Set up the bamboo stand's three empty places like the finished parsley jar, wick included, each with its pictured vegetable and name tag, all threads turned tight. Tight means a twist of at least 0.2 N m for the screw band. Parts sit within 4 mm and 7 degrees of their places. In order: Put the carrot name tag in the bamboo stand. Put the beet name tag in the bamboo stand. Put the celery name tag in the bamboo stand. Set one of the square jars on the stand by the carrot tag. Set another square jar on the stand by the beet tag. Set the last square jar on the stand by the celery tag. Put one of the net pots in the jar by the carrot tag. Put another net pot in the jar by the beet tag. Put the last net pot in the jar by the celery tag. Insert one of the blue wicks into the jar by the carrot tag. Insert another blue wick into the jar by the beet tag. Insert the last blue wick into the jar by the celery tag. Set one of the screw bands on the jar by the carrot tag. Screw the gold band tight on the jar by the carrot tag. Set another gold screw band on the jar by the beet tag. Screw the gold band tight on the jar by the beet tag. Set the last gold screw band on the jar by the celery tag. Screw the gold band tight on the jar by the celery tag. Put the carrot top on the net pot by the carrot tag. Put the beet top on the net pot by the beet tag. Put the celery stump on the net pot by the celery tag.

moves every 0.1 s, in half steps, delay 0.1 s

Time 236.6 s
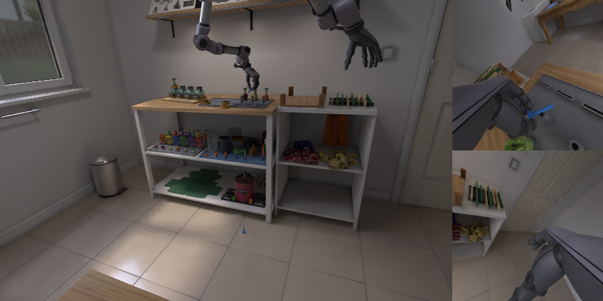C522 R635521511500600500592500539096t515488623i526605624m505606625r484606622l460602603e550432469 L542561690497600505423495564017t515469625i522436626m505438625r488458557l472460552e462482668

L391482569529434496500
L391482573532432502500
L396482573532430506500
L405480573531432509500
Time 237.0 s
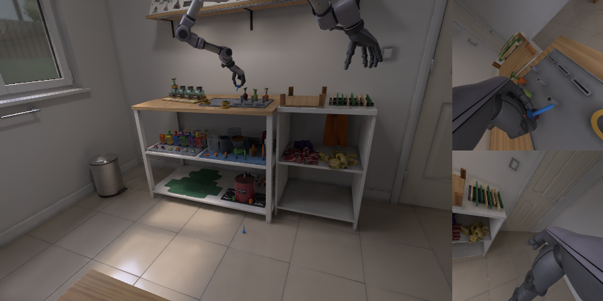C522 R635521511500600500592500539096t515488623i526605624m505606625r484606622l460602603e550432469 L519557705492597522403488520017t515469625i522436626m505438625r488458557l472460552e437467669

L406480572533432512500
L405480573535430516500
L402482577534430519500
L398480578533432521500
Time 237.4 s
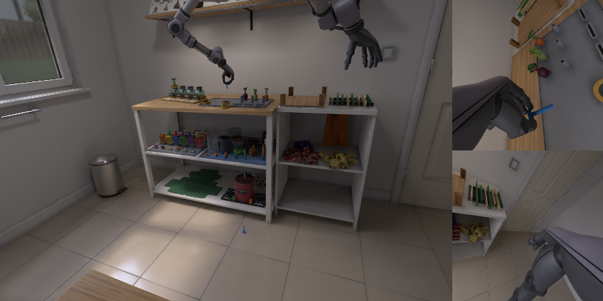C522 R635521511500600500592500539096t515488623i526605624m505606625r484606622l460602603e550432469 L499553720471590533407481470017t515469625i522436626m505438625r488458557l472460552e429460668

L395480580535436525500
L394480574535442525500
L389482569535448525500
L386482567536454527500
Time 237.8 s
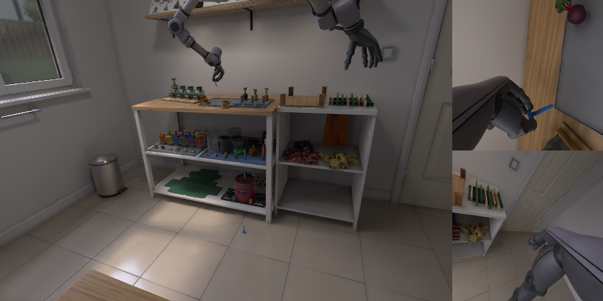C522 R635521511500600500592500538096t515488623i526605624m505606625r484606622l460602603e550432469 L477548736443576532433481428017t515469625i522436626m505438625r488458557l472460552e429458673

L384486563536460527500
L385490560537464528500
L381496558537466528500
L386500553534470528500
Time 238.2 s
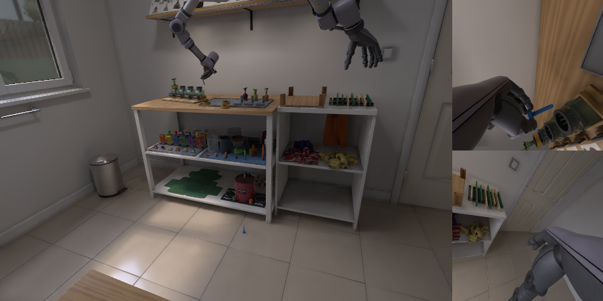C522 R635521511500600500592500538096t515488623i526605624m505606625r484606622l460602603e550432469 L452544749422556529460492409017t515469625i522436626m505438625r488458557l472460552e431459678

L401502543531476525500
L426504531523482520500
L455504518513488513500
L478502509
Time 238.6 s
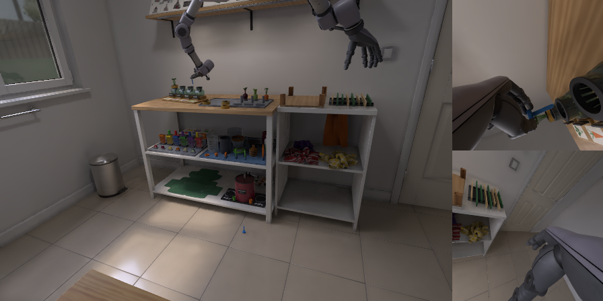C522 R635521511500600500592500538096t515488623i526605624m505606625r484606622l460602603e550432469 L432544757410537524477507403017t515469625i522436626m505438625r488458557l472460552e438465679

hold
hold
hold
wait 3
L497508495
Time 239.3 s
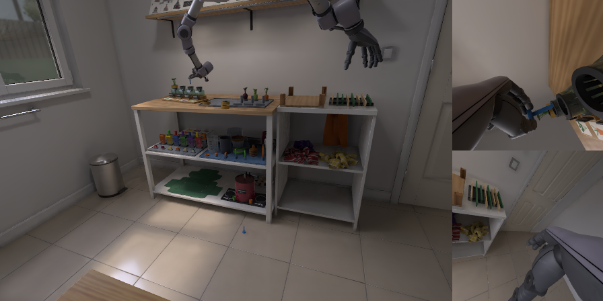C522 R635521511500600500592500538096t515488623i526605624m505606625r484606622l460602603e550433469 L429544759409534522480508402017t515469625i522436626m505438625r488458557l472460552e440466680

L497516490501500502500
L498530492
L498542496
L499546498
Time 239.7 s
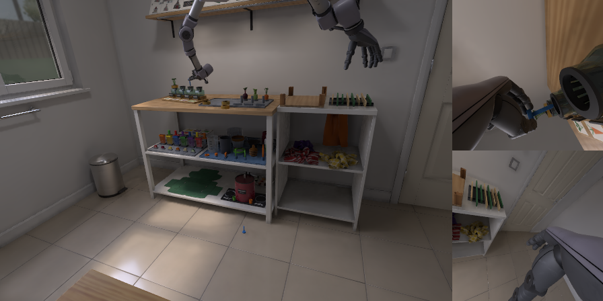C522 R635521511500600500592500538096t515488623i526605624m505606625r484606622l460602603e550433469 L429548757408533522480509402017t515469625i522436626m505438625r488458557l472460552e443469678

L500542500
L500534500
L501526502t500494499i500505499m500501500
L500516500t500498500i500502500
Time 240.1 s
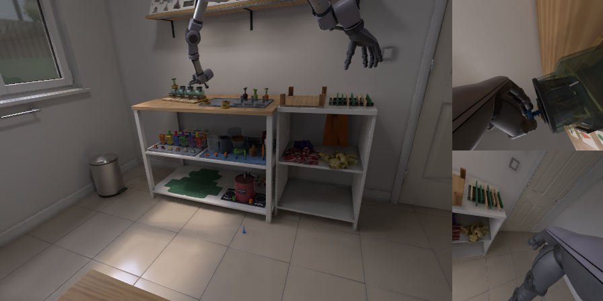C522 R635521511500600500592500538096t515488623i526605624m505606625r484606622l460602603e550433469 L429557757408533522480509402017t515469625i522436626m505438625r488458557l472460552e453476678

Lt501500500i500499500m500499500
Lt501500500
Lt500501500i500499500m500499500
Li500499500m500498500
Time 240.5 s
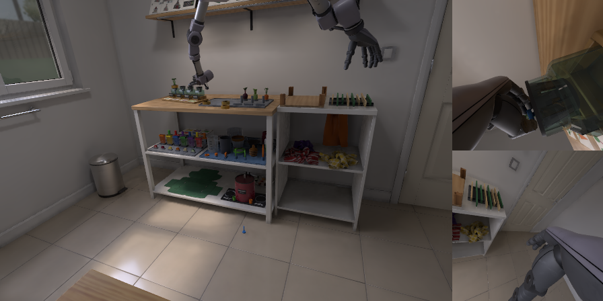C522 R635521511500600500592500538096t515488623i526605624m505606625r484606622l460602603e550433469 L429558757408533522479509402019t515470625i522435626m505437625r488458557l472460552e455476678

Lt500503500i500497500m500496500
Lt500506500i501494500m500493500r500501503l500501502
Li500496499r500501505l500501504
Lt500503499r500501506l500501505
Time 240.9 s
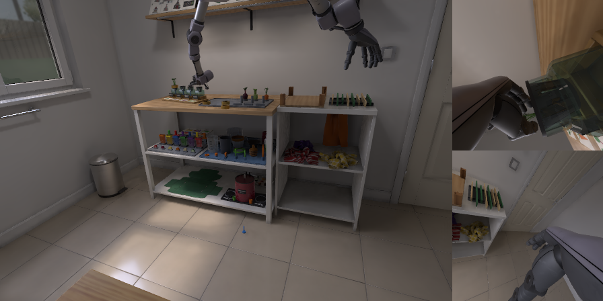C522 R635521511500600500592500538096t515488623i526605624m505606625r484606622l460602603e550432469 L429558757408533522480509402031t515476625i523430626m505431625r489459560l473461554e454476678

Lr500501505l500501504
Ll500501503
Lr500500502
Ll500500501
hold
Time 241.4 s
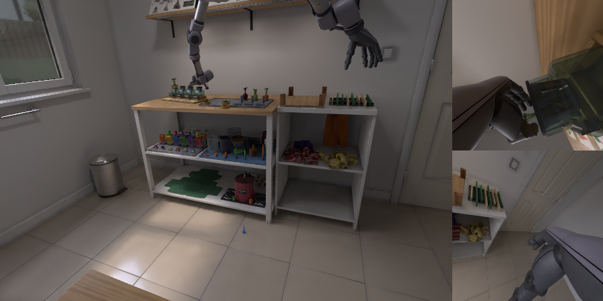C522 R635521511500600500592500538096t515488623i526605624m505606625r484606622l460602603e550432469 L429558757408533522479509402032t515476624i523430625m505430625r489460566l473462559e454476678

hold
L500486500t500501500i500499500m500499500
L502468499
L503446496496500500500
L508440489490504498500
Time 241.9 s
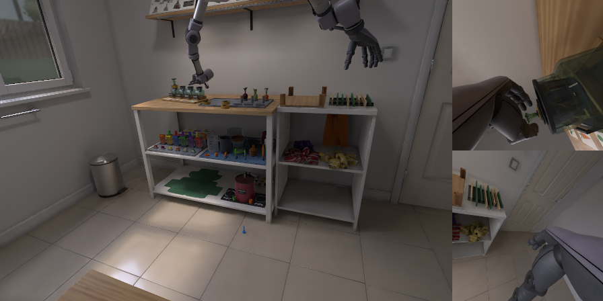C522 R635521511500600500592500538096t515488623i526605624m505606625r484606622l460602603e550432469 L429555757408534522480509403033t515477624i523429625m505429625r489460566l473462559e451474678

L525452469478512493500
L545472448465520489500
L567488428452524484500
L576494419443528484500
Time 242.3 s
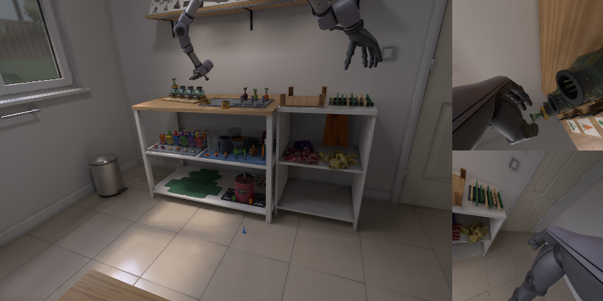C522 R635521511500600500592500539096t515488623i526605624m505606625r484606622l460602603e550432469 L436545749413543524470492405034t515477624i523429625m505429625r489460566l473462559e431458677

L583498411439530486500
L581502412442530487500
L584504413444532483500
L582504414448530481500
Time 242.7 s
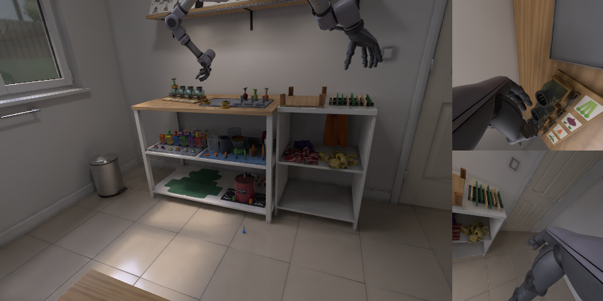C522 R635521511500600500592500538096t515488623i526605624m505606625r484606622l460602603e550432469 L453545731423561520449459425034t515477624i523429625m505429625r489460566l473462559e423450676

L584506413450530481500
L584510413452528480500
L582512414455528478500
L583514416458526474500
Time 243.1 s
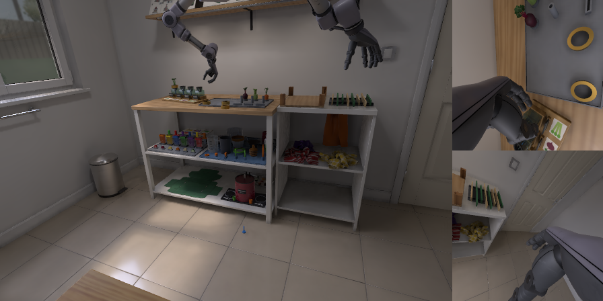C522 R635521511500600500592500538096t515488623i526605624m505606625r484606622l460602603e550433469 L467547715434574513431447451034t515477624i523429625m505429625r489460566l473462559e422449674

L581518416461522472500
L582520418464518469500
L583522416467516465500
L581524416469514464500
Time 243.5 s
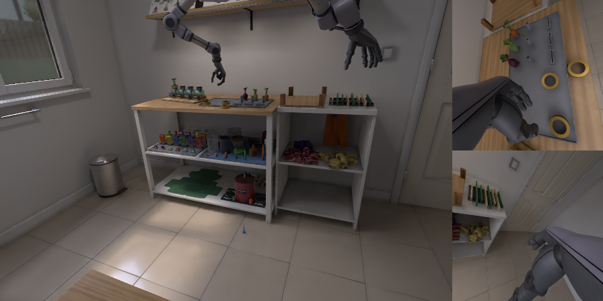C522 R635521511500600500592500538096t515488623i526605624m505606625r484606622l460602603e550433469 L484551697450586501416451478034t515477624i523429625m505429625r489460566l473462559e424454667

L581528416471512465500
L578530420474510466500
L580530419476506465500
L577532418477504464500
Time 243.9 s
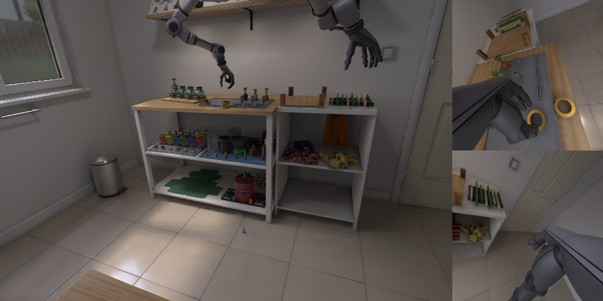C522 R635521511500600500592500538096t515488623i526605624m505606625r484606622l460602603e550433469 L501556679471595486405470496034t515477624i523429625m505429625r489460566l473462559e429462656

L575532422481500467500
L568532430483498471500
L557526444486498476500
L537516463492498484500
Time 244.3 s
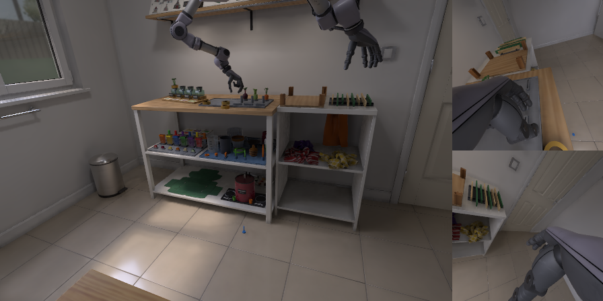C522 R635521511500600500592500538096t515488623i526605624m505606625r484606622l460602603e550433469 L518563660494596472400494500034t515477624i523429625m505429625r489460566l473462559e439471643

L520510481
L507504492
L501500502499500498500
hold
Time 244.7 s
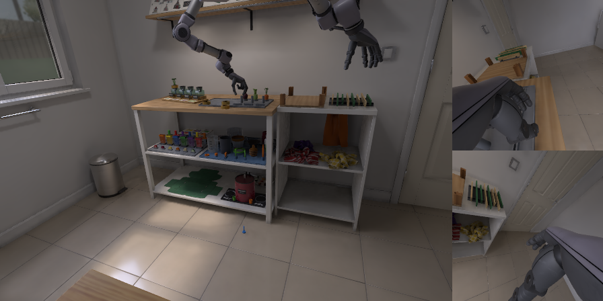C522 R635521511500600500592500538096t515488623i526605624m505606625r484606622l460602603e550433469 L522565657499595470400499499034t515477624i523429625m505429625r489460566l473462559e441472641

hold
hold
hold
L500502500
hold
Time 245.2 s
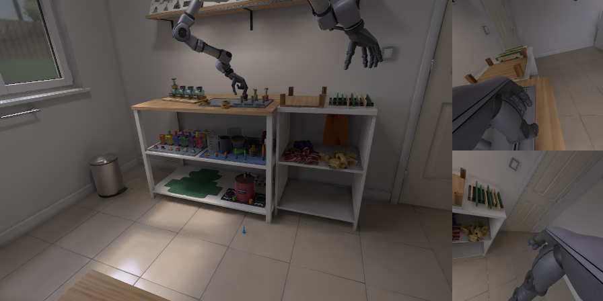C522 R635521511500600500592500538096t515488623i526605624m505606625r484606622l460602603e550432469 L522564657500595469400500499034t515477624i523429625m505429625r489460566l473462559e441472641

L500500500
hold
L498500501
hold
B499497504
B497488515
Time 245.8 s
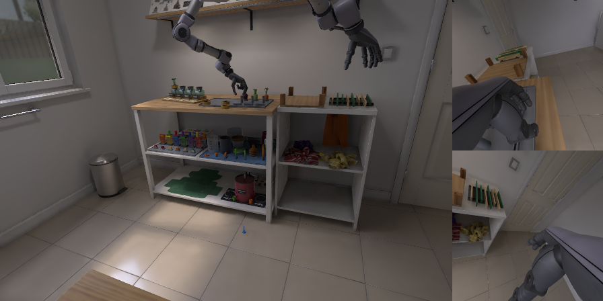C522 R635521511500600500592500539096t515488623i526605624m505606625r484606622l460602603e550432469 L522565657500595469400500499034t515477624i523429625m505429625r489460566l473462559e441472642

B495474530
B494459546
B493448559
B492440569
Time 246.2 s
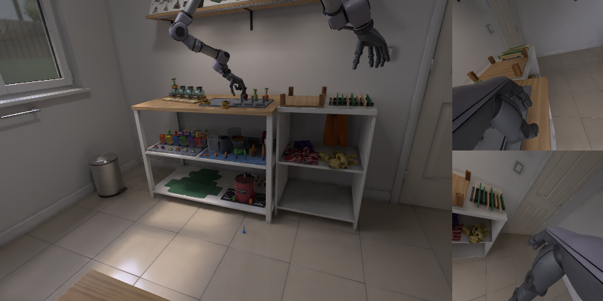C522 R645522513500600500588500547096t515488623i526605624m505606625r484606622l460602603e561433464 L519564647503595469401500489034t515477624i523429625m505429625r489460566l473462559e439472628

B492437571
B492436572
B492441568
B493449560
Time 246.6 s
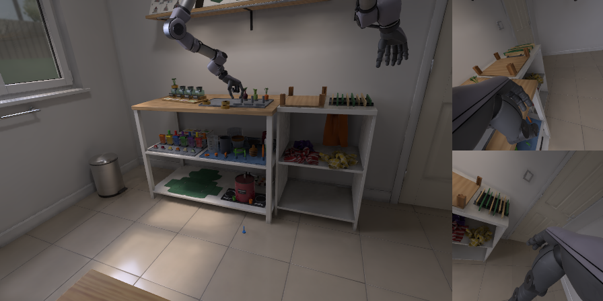C522 R668521518500600500577500564096t515488623i526605624m505606625r484606622l460602603e594433453 L516565623509595471405500469034t515477624i523429625m505429625r489460566l473462559e442472589

B494459548
B496472532
B498485517
hold
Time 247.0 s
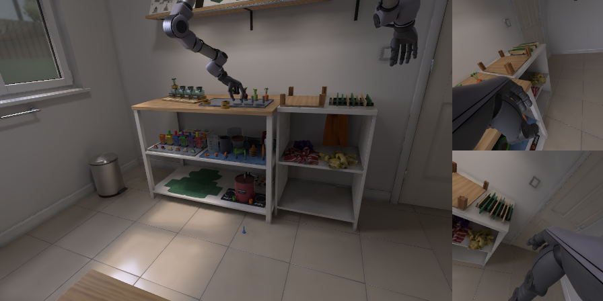C522 R681521524500600500568500574096t515488623i526605624m505606625r484606622l460602603e619432451 L517565609513595472409500458034t515477624i523429625m505429625r489460566l473462559e449472563

hold
hold
hold
hold
hold
